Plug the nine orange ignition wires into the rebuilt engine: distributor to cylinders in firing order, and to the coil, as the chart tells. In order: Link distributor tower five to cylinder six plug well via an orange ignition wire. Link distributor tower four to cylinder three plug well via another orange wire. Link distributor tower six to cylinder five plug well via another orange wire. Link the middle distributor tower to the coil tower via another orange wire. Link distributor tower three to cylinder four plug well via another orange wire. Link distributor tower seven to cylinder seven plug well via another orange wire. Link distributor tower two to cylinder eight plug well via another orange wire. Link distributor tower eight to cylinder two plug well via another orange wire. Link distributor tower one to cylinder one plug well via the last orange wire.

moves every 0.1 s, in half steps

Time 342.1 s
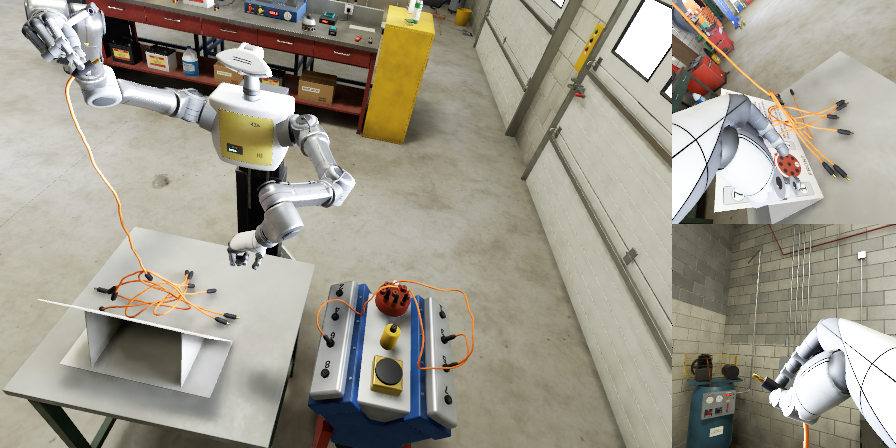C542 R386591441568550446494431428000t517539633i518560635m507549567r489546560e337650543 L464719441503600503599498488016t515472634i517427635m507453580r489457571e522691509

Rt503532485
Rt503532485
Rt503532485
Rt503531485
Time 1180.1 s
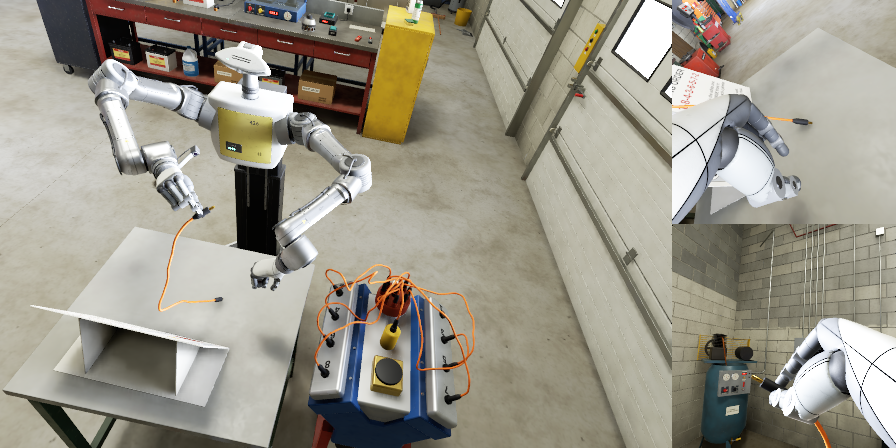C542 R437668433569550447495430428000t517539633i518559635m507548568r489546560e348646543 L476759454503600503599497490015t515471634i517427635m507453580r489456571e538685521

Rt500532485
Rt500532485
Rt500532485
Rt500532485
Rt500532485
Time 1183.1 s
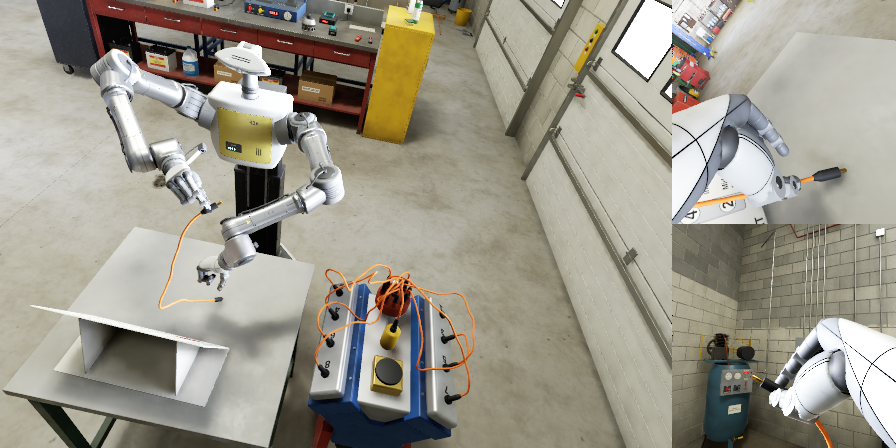C542 R440670440569550447495430428000t517539633i518559635m507548568r489546560e350639546 L432775462498599487593497464015t515471634i517427635m507453580r489456571e516693512

Rt499532485
Rt499532485
Rt499532485
Rt499532485
Rt499532485
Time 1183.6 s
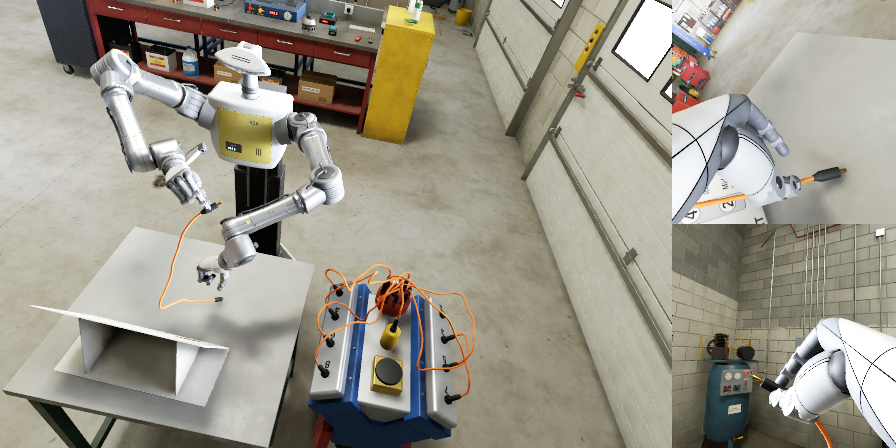C542 R440670440569550447495430428000t517539633i518559635m507548568r489546560e350639546 L432775462498599487593497464015t515471634i517427635m507453580r489456571e516693512

Rt499532485
Rt499532485
Rt499532485
Rt499532485
Rt499532485
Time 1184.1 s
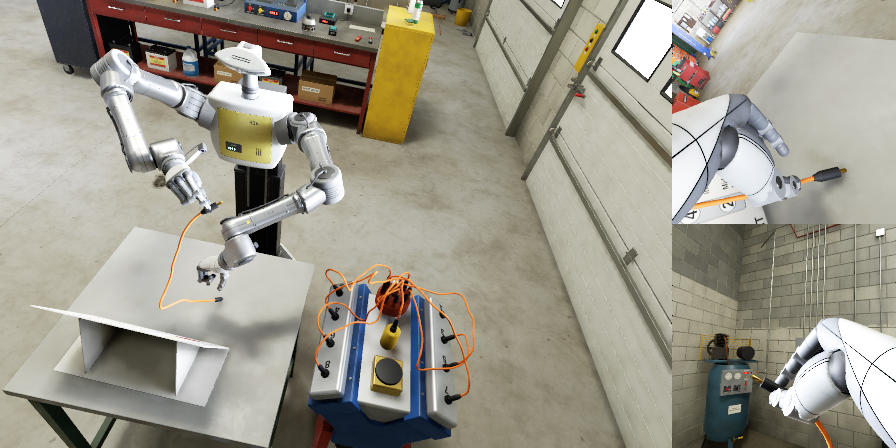C542 R440670440569550447495430428000t517539633i518559635m507548568r489546560e350639546 L432775462498599487593497464015t515471634i517427635m507453580r489456571e516693512

Rt499532485
Rt499532485 L501504504
Rt499532485 L502514508500502500500
Rt499532485 L505530513502504499500
Rt499532485 L506544517
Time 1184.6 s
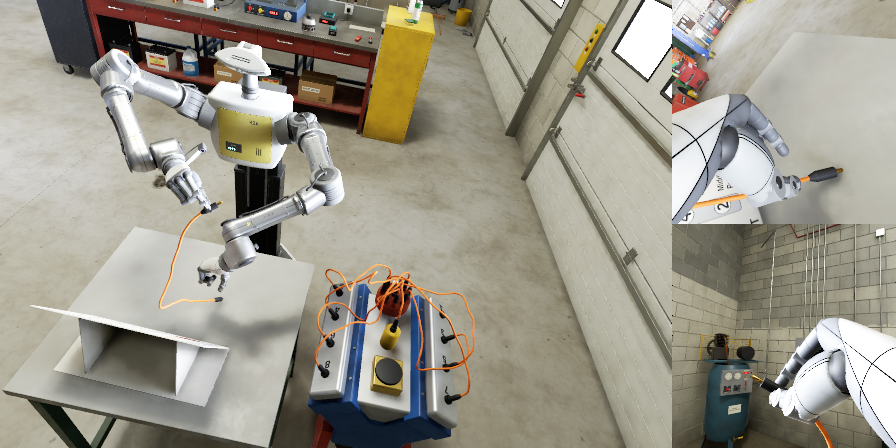C542 R440669440569550447495430428000t517539633i518559635m507548568r489546560e350639546 L433778463498599488593497463015t515471634i517427635m507453580r489456571e516695512

Rt499532485 L509552518502504499500
Rt499532485 L509554518501504498500e491536498
Rt499532485 L505552511501502498500e487534499
R499496504t499532485 L501544504502502499500e479534497
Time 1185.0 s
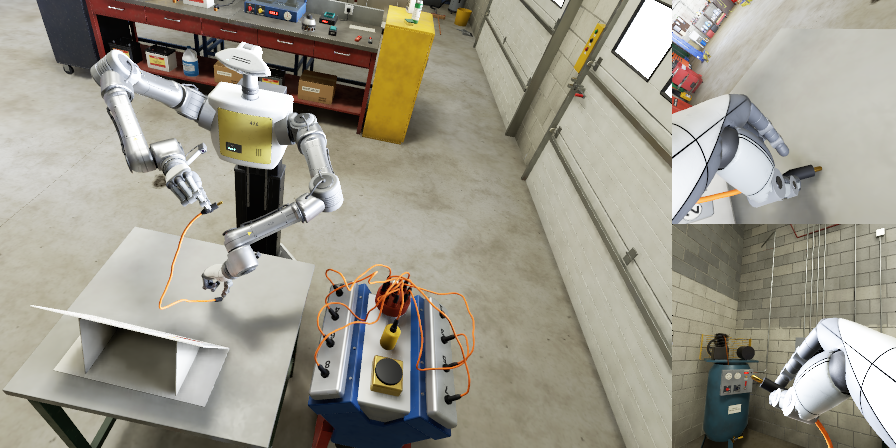C542 R440670440569550447495430428000t517539633i518559635m507548568r489546560e350640546 L434788466499599489592497461015t515471634i517427635m507453580r489456571e516701512

Rt499532485 L497534497
Rt499532485 L496526493
Rt499532485 L497518495
Rt499532485 L499508496
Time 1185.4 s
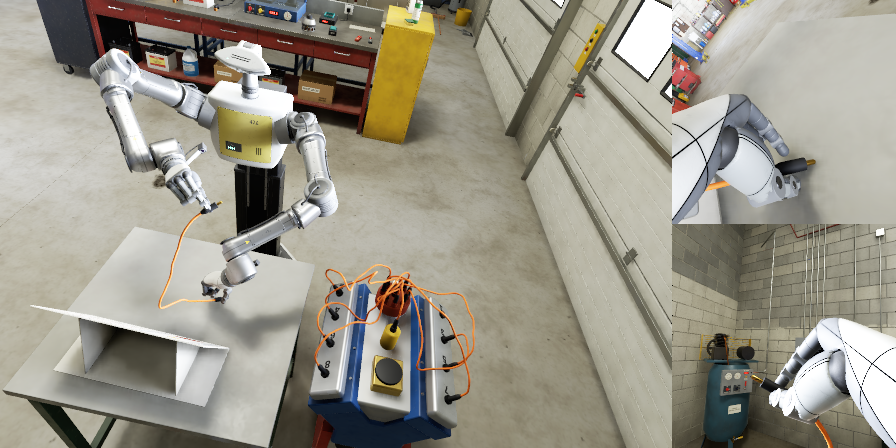C542 R439670440569550447495430428000t517539633i518559635m507548568r489546560e350639546 L434796465498600491592498460015t515471634i517427635m507453580r489456571e513707511

Rt499532485
Rt499532485
Rt499532485 L499496502
Rt499532485
Rt498532485
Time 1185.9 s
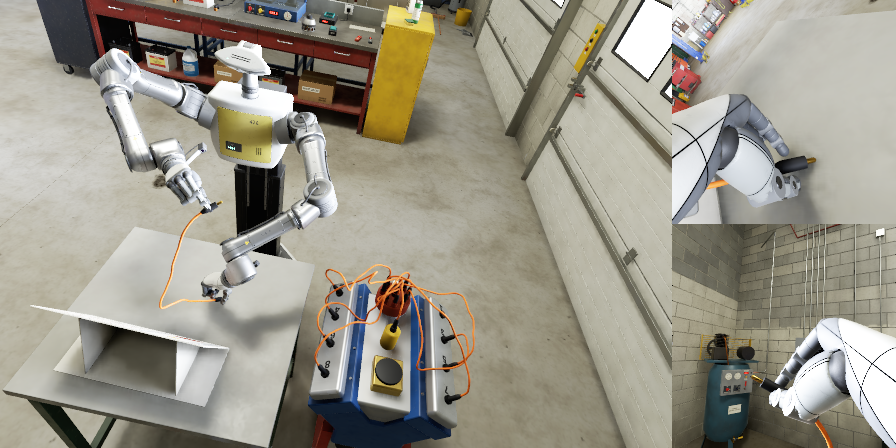C542 R439669440569550447495430428000t517539633i518559635m507548568r489546560e350639546 L434796464498600490592498460015t515471634i517427635m507453580r489456571e512707511

Rt498532485 Lt500498500
Rt498532485 Lt501495500i500503500
Rt498532485
Rt498532485 Lt501496500i500504500
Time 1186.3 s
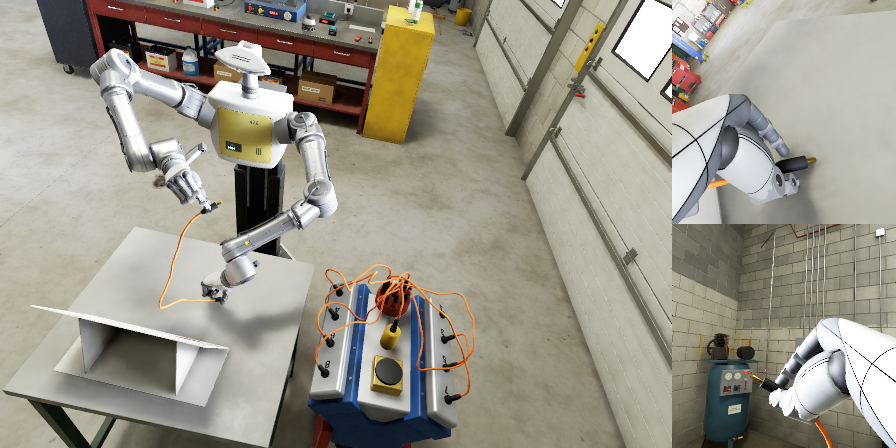C542 R439669440569550447495430428000t517539633i518559635m507548568r489546560e350639546 L434796464498600490592498460010t516468634i517429635m507453580r489456571e512707511

Rt498532485 Lt501496500i500504500
Rt498532485 Li500504500
Rt498532485 Lt501497500i500504500
Rt498532485 Lt500497500i500504500
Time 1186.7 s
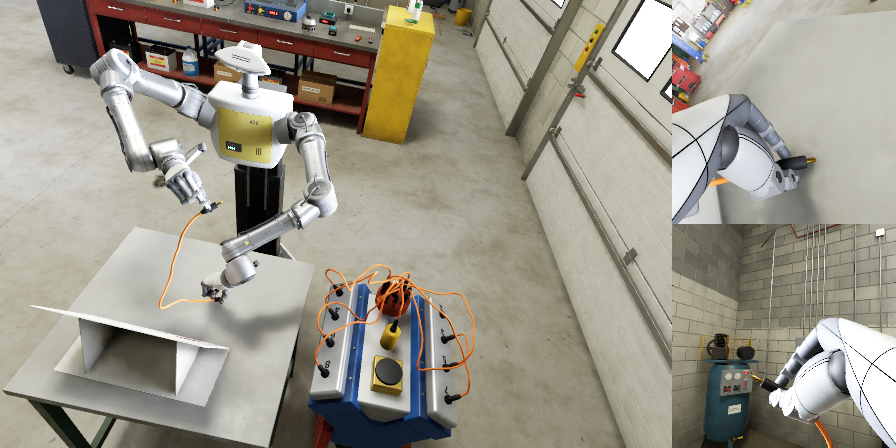C542 R439669440569550447495430428000t517539633i518559635m507548568r489546560e350639546 L434796464498600490592498460005t516464634i517433635m507453580r489456571e512707511

Rt498532485 Lt500496500i500504500
Rt498532485 Lt500493498i501507498
Rt498532485 Lt502480492i504520492m500500497r500500497
Rt498532485 Lt503468484i506531484
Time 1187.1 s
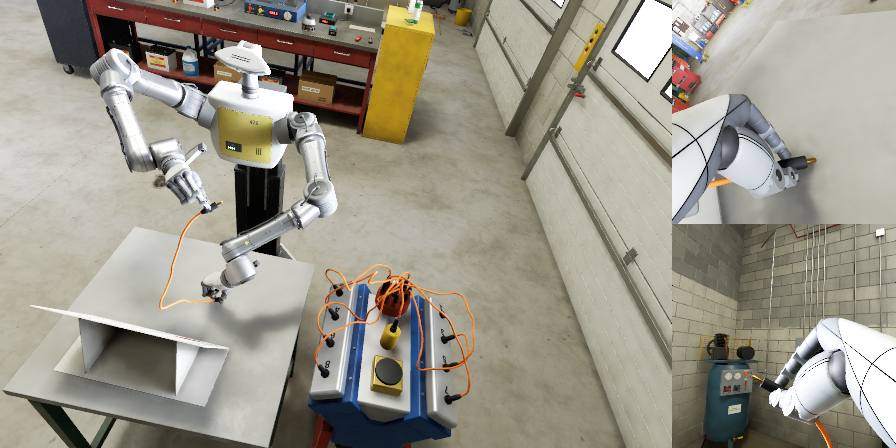C542 R439669440569550447495430428000t517539633i518559635m507548568r489546560e350639546 L434796464498600490592498460001t517462634i517436635m507453580r489456570e512707511

Rt498532485 Lt504467484i506532484m500500496r500500497
Rt498532485 Lt503468485m500500497r500500497
Rt498532485 Lt503469485m500500497r500500497
Rt498532485 Lt504469485m500500497r500500497
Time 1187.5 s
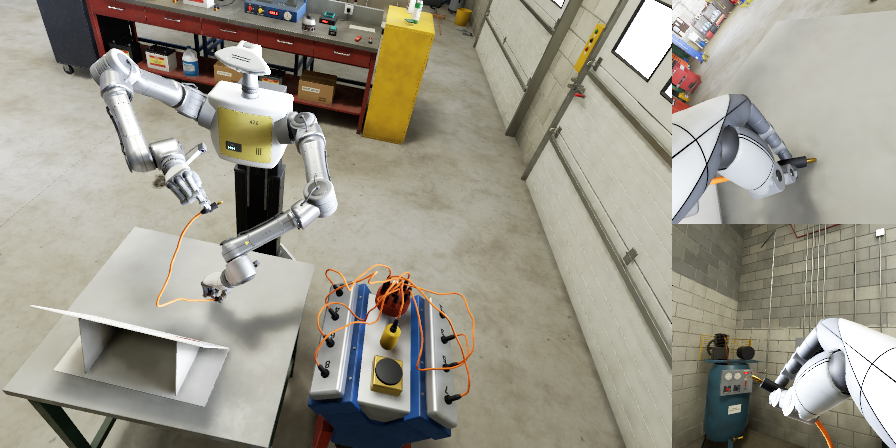C542 R439669440569550447495430428000t517539633i518559635m507548568r489546560e350639546 L434796464498600490592498460000t517459633i518439634m507453575r489456566e512707511

Rt498532485 Lt504468485m500500497r500499497
Rt498532485 Lt504469485m500500497r500499497
Rt498532485 L499498502t504469485m500500497r500499497
Rt498532485 Lt503469485m500500497r500499497
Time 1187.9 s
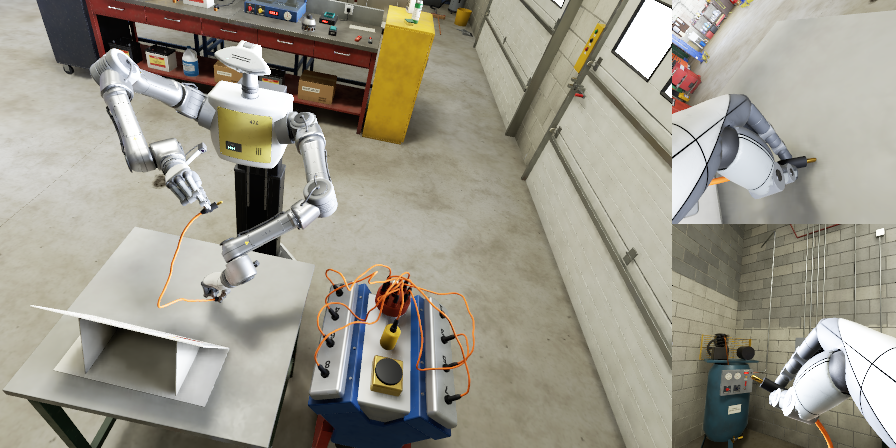C542 R439669440569550447495430428000t517539633i518559635m507548568r489546560e350639546 L434796464498600490592498460000t517459633i517439634m507453571r489455562e512707511

Rt498532485 Lt503469485m500500497
Rt498532485 L501492502t503469485m500499498r500499499
Rt498532485 L501484502t503469485m500499498
Rt498532485 L501468502t503469485
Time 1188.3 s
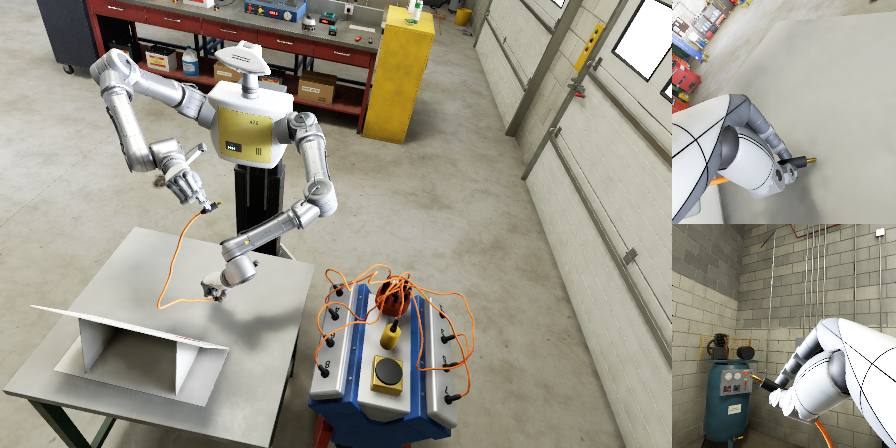C542 R439669440569550447495430428000t517539633i518559635m507548568r489546560e350639546 L434795464498600490592498460000t517459633i517439634m507452568r489454560e513706511

Rt498532485 L499458504t503469485
Rt498532485 L499460504t503469485
Rt498532485 L501472504t503469485
Rt498532485 Lt503469485
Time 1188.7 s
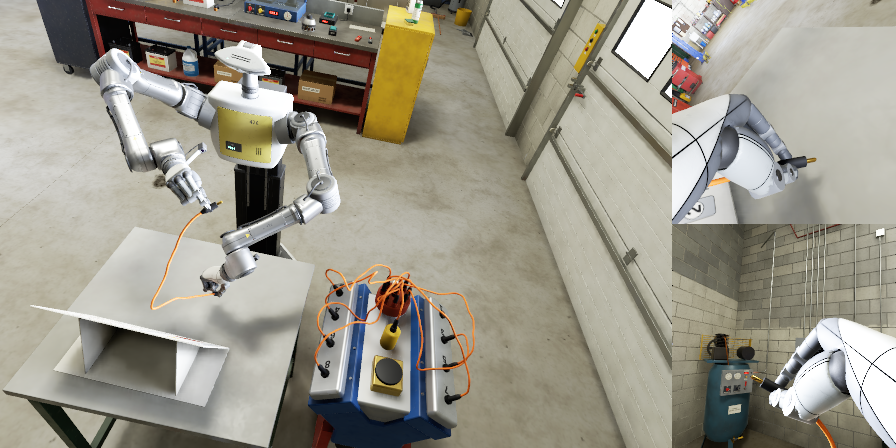C542 R439669440569550447495430428000t517539633i518559635m507548568r489546560e350639546 L433788464498599490592498461000t517459633i517439634m507452568r489454560e514702511

Rt498532485 Lt503469485
Rt498532485 Lt503469485
Rt498532485 Lt503469485
Rt498532485 Lt503469485
Rt498532485 Lt503469485
Rt498532485 Lt503469485
Rt498532485 L501496502t503469485
Rt498532485 Lt503469485
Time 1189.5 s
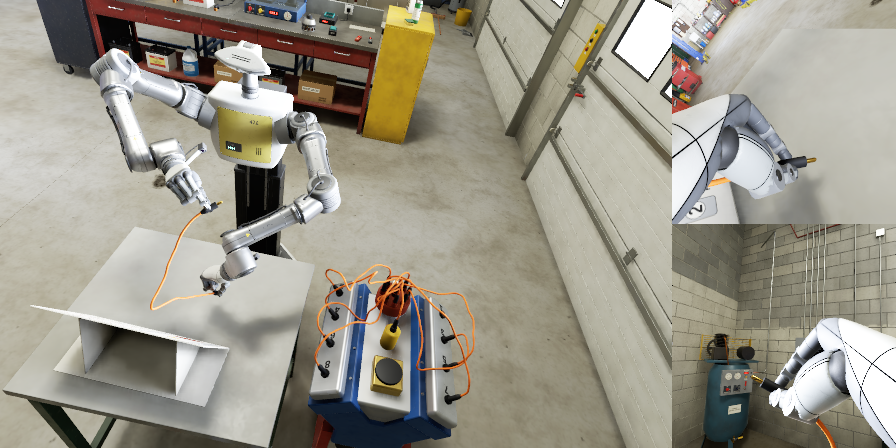C542 R439669440569550447495430428000t517539633i518559635m507548568r489546560e350639546 L434787464498600490592498460000t517459633i517439634m507452568r489454560e515702511

Rt498532485 Lt503469485
Rt498532485i507467481 L501498504t503469485
Rt498532485 Lt503469485
Rt498532485 Lt503469485
Rt498532485 Lt503469485
R497502505499498502500t498532485 Lt503469485
R494512508498496507500t498532485 Lt503469485
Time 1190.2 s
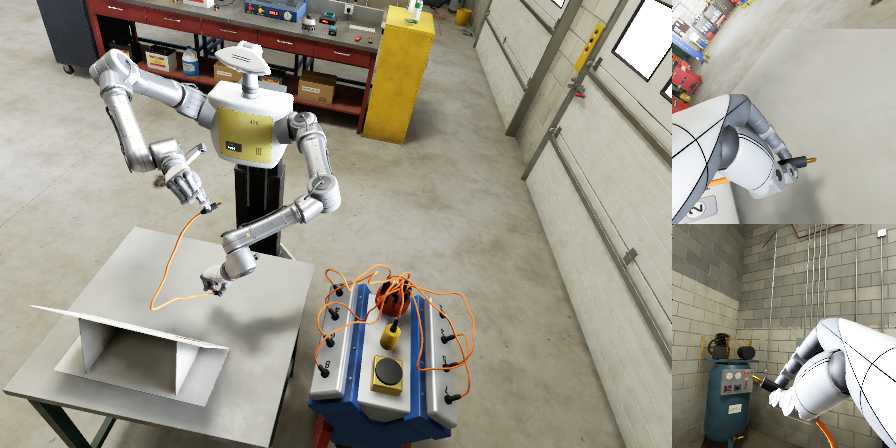C542 R439670440568550447497430429000t517539633i518559635m507548568r489546560e350639546 L434787464498600490592498460000t517459633i517439634m507452568r489454560e515702511

R489526513495494514500t498532485 Lt503469485
R484540519493490522500t498532485 Lt503469485
R481552522492488527500t498532485 L501494502500498500500t503469485
R477558523492486531500t498532485 L502486501501496504500t503469485
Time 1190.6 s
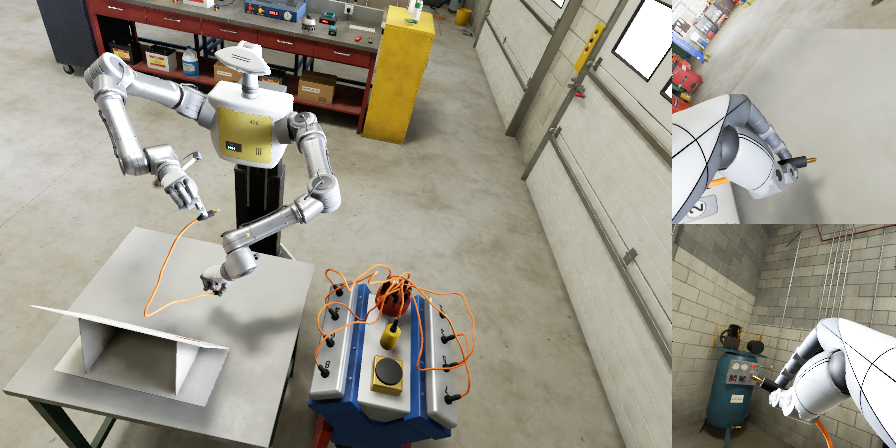C542 R436680443563558449513427433000t517539633i518559635m507548568r489546560e345642546 L434787464498600490592498461000t517459633i517439634m507452568r489454560e515702511

R477558524490484532500t498532485 L507470502504490509500t503469485e515494502
R478560526490484532500t498532485 L511454501508484514500t503469485e531486507
R480560526490486532500t498532485 L515440500511480518500t503469485e540488510
R482558527490486532500t498532485 L517432502514476521500t503469485e547490513
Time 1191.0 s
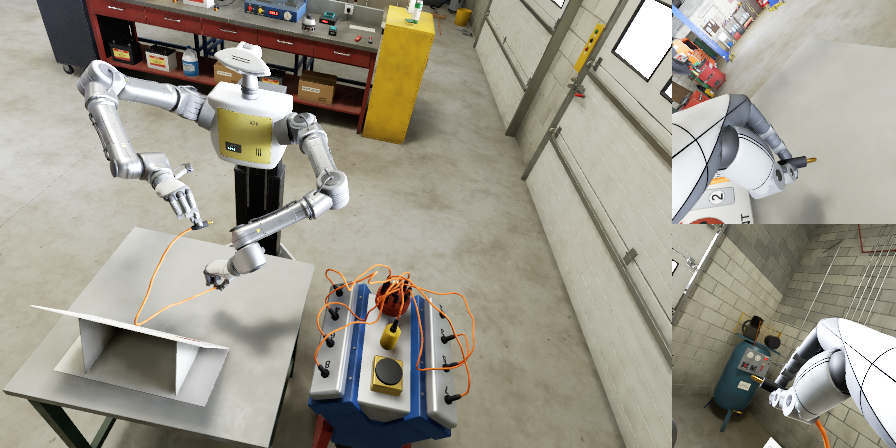C542 R430693447554567449536427442000t517539633i518559635m507548568r489546560e338649545 L436777464488599495596510473000t517459633i517439634m507452568r489454560e522698513

R481558530490484532500t497532485e483518496 L519430501516474521500t503469485e545490515
R477556531492486531500t497532485e491516496 L516432500516474521500t503469485e543490516
R470548535492486531500t497532485e503480512 L515430500515472519500t503469485
R461538541490486532500t497532485e514454521 L515430500516472514500t503469485
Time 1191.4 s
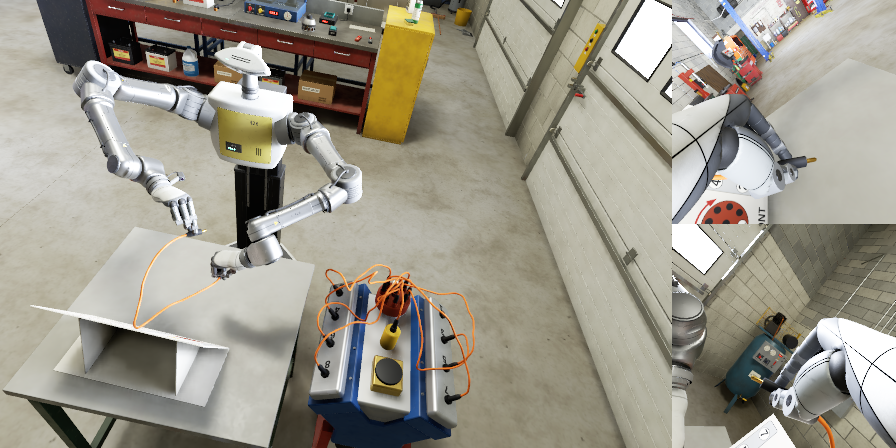C542 R425703451545573449554432450000t517539633i518559635m507548568r489546560e334650547 L438764464476597501597524491000t517459633i517439634m507452568r489454560e532694517

R459524548490486532500t497532485e513446528 L517430502516470512500t503469485
R453520551490486532500t497532485 L515430502515470509500t503469485
R451518550488486532500t497532485 L515430502514468505500t503469485
R451518550488484532500t497532485e500462533 L513430503513468501500t503469485
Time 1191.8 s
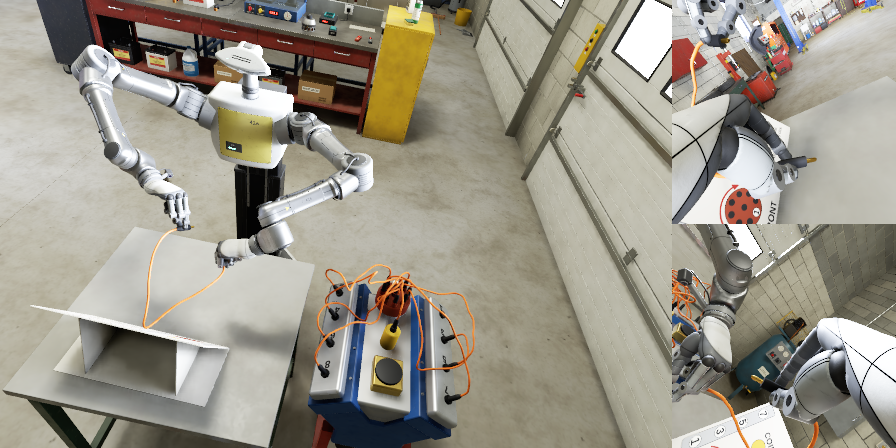C542 R413708461532577445575443465000t517539633i518559635m507548568r489546560e331642554 L442748464469595506594530519000t517459633i517439634m507452568r489454560e540684522

R449518549490484532500t497532485e496468532 L517432502509466496500t503469485
R449518550490486532500t497532485e490474532 L525436502508468490500t503469485
R451518550487486530500t497532485 L536442503504468484500t503469485
R451518550485486531500t497532485 L545450505499468482500t503469484e489394536
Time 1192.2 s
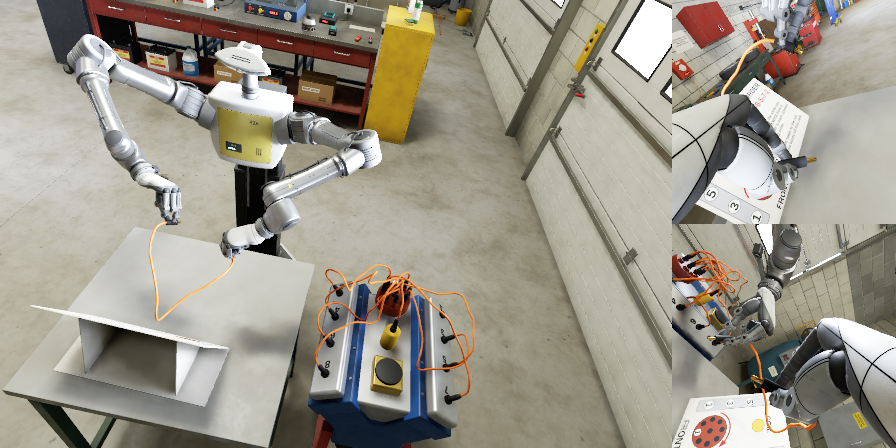C542 R402713470522577440588458478000t517539633i518559635m507548568r489546560e326637562 L448736464475597504588522542000t517459633i517439634m507452568r489454560e542666528

R449518549485486531500t497532485 L549454504497470480500t503469484e480390542
R449518550485486531500t497532485 L552456503494472479500t503469485e468390543
R450520548487486528500t497532485 L552456503494472477500t503469485
R452518548486486526500t497532485 L552456503492472475500t503469485
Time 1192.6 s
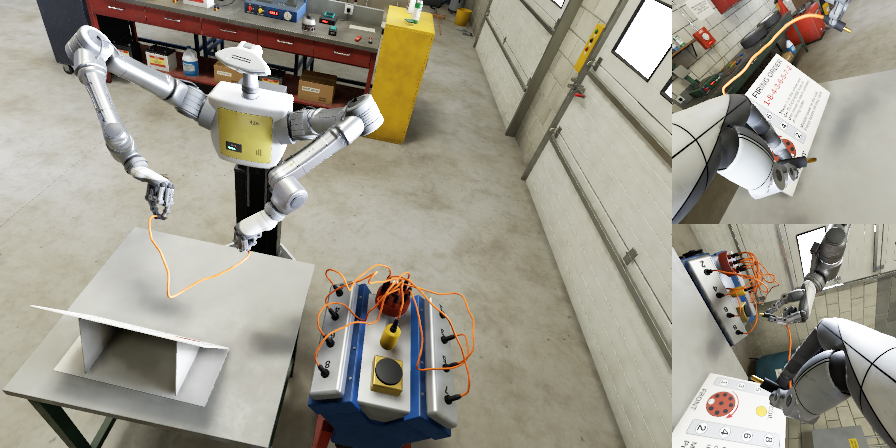C542 R391717479513573433597475492000t517539633i518559635m507548568r489546560e322634570 L460727465488599497580511559000t517459633i517438634m507452568r489454560e537643539

R461516539487488522500t497532485 L546460502492476477500t503469485
R474508525493494514500t497532485 L538466503491480482500t503469485
R487504514498496509500t497532485e497498505 L533476502494484483500t503469485e458452528
R494502510498498507500t497532485e497502503 L532478502494488485500t503469485e510492516
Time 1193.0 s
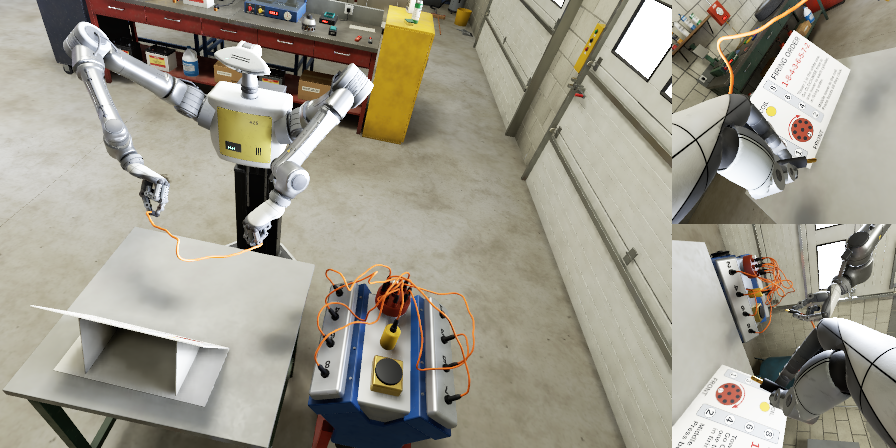C542 R385719484510570429599484498000t517539633i518559635m507548568r489546560e318634575 L468721465501600492572505569000t517459633i517438634m507452568r489454560e526625548

R498502507t497532485 L527482501495490487500t503469485e531510508
Rt497532485 L521484501494490491500t503469485e520506505
Rt497532485 L513490503t503469485
Rt497532485 L503496503498498499500t503469485
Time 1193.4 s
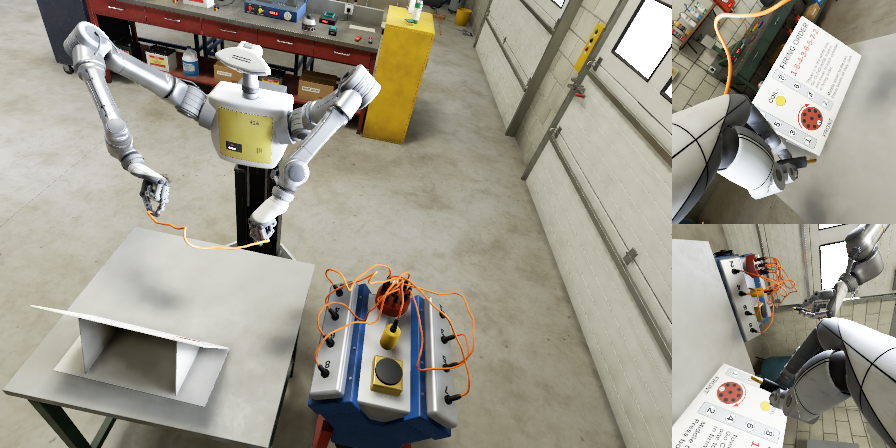C542 R386719484509570429599485498000t517539633i518559635m507548568r489546560e318634575 L472719465507599489569503573000t517459633i517438634m507452568r489454560e531626551

Rt497532485 Lt503469485
Rt497532485 Lt503469485
Rt497532485 Lt503469485
Rt497532485 Lt503469485
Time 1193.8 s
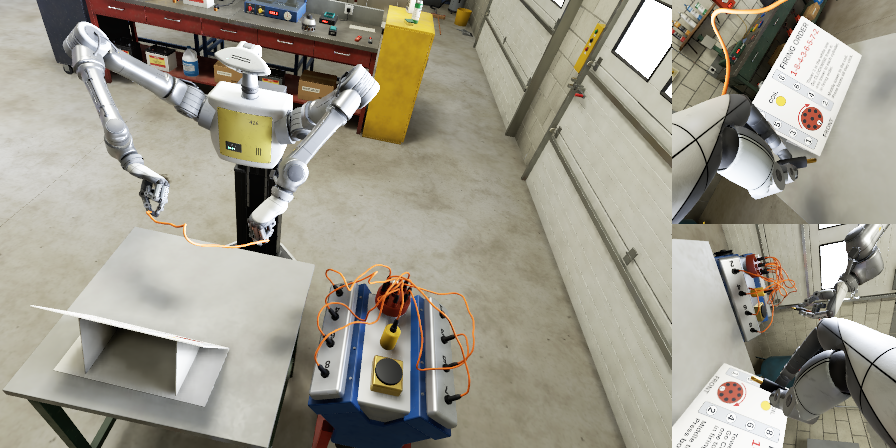C542 R385719484509570429599485498000t517539633i518559635m507548568r489546560e318634575 L471719464507599489569503572000t517459633i517438634m507452568r489454560e531626551

Rt497532485 Lt503469485
Rt497532485 Lt503469485
Rt497532485 L501500504t503469485
Rt497532485 Lt503469485
Rt497532485 Lt503469485
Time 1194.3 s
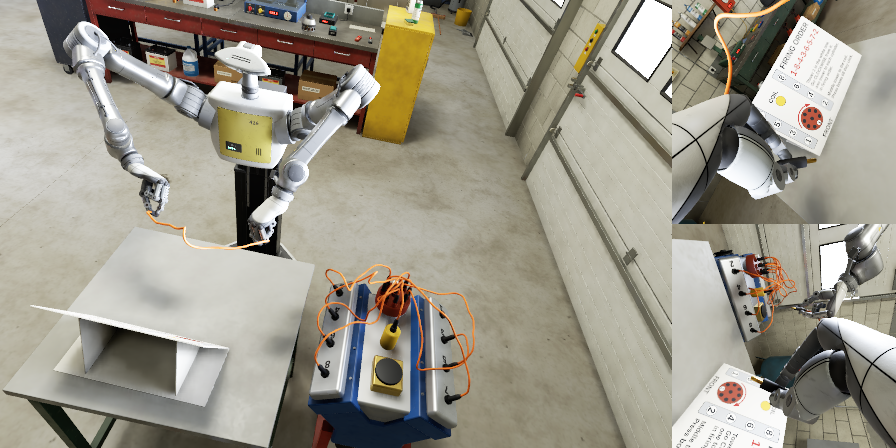C542 R385719484509570429599485498000t517539633i518559635m507548568r489546560e318634575 L472719464507599489569503572000t517459633i517438634m507452568r489454560e531626551

Rt497532485 Lt503469485
Rt497532485 Lt502469485
Rt497532485 Lt502469485
Rt497532485 L499498504t502469485
Rt497532485 Lt502469485
Rt497532485 Lt502469485
Rt497532485 Lt502469485
Rt497532485 Lt502469485
Rt497532485 Lt502469485
Rt497532485 Lt502469485
Rt497532485 Lt502469485
Rt497532485 Lt502469485
Rt497532485 Lt502469485
Rt497532485 Lt502469485
Rt497532485 Lt502469485
Rt497532485 Lt502469485
Rt497532485 Lt502469485 B499504500
Rt497532485 Lt502469485 B497511500
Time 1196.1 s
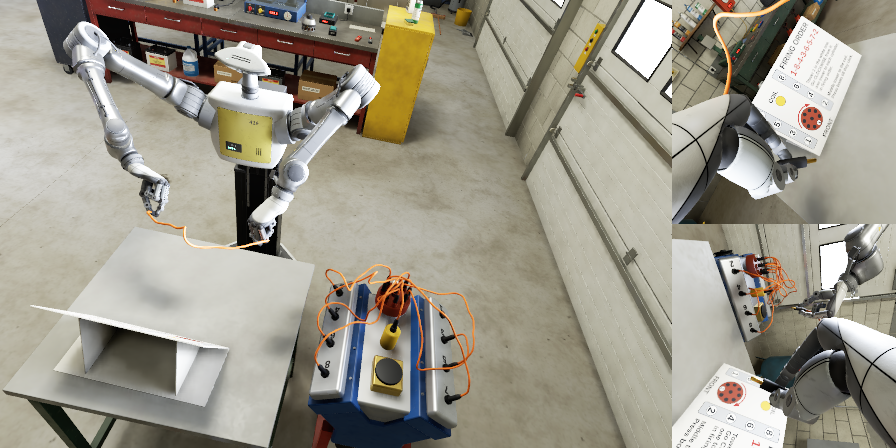C542 R386719484509570429599485498000t517539633i518559635m507548568r489546560e318634575 L472719465507599489569503572000t517459633i517438634m507452568r489454560e532626551

Rt497532485 Lt502469485 B494520500
Rt497532485 Lt502469485 B492528500
Rt497532485 Lt502469485 B490535501
Rt497532485 Lt502469485 B488542501
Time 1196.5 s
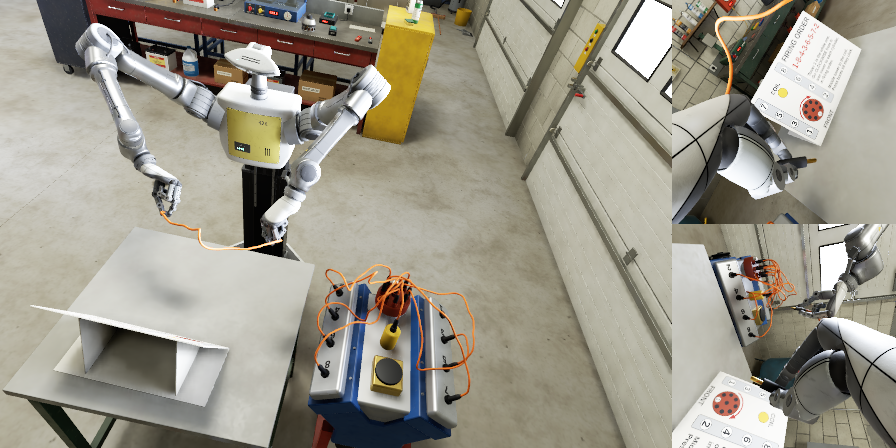C542 R397719486509570429599485498000t517539633i518559635m507548568r489546560e329633577 L483719466507599489569503573000t517459633i517438634m507452568r489454560e543626553

Rt497532485 Lt502469485 B486549501
Rt497532485 Lt502469485 B484554500
Rt497532485 Lt502469485 B483559500
Rt497532485 Lt502469485 B482563501
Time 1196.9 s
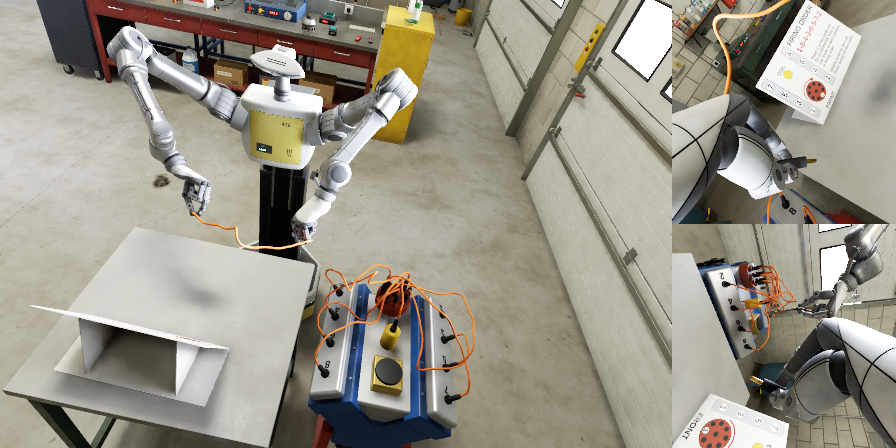C542 R419719489509570429599485498000t517539633i518559635m507548568r489546560e352634581 L505719470507599489569503573000t517459633i517438634m507452568r489454560e565626556

Rt497532485 Lt502469485 B481567501
Rt497532485 Lt502469485 B480569501
Rt497532485 Lt502469485 B479572501
Rt497532485 Lt502469485 B479572501
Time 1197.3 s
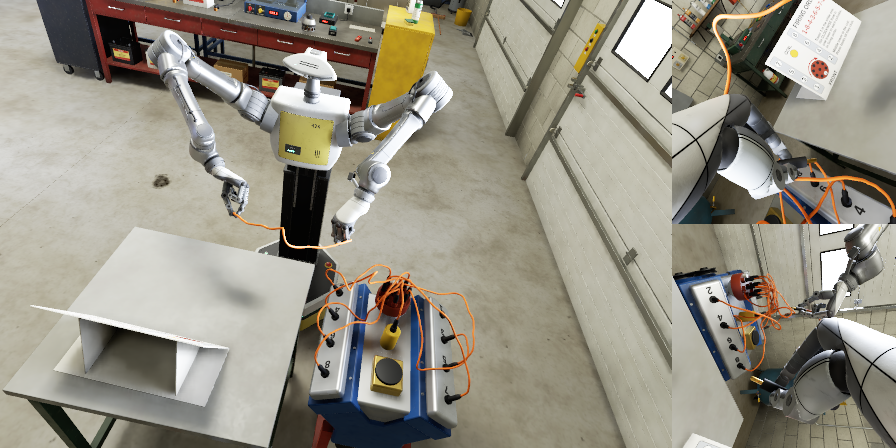C542 R449719494510570429599485499000t517539633i518559635m507548568r489546560e381634585 L536719475507599489568503573000t517459633i517438634m507452568r489454560e595626561

Rt497532485 Lt502469485 B479572501
Rt497532485 Lt502469485 B480570501
Rt497532485 Lt502469485 B480568501
Rt497532485 Lt502469485 B481565501
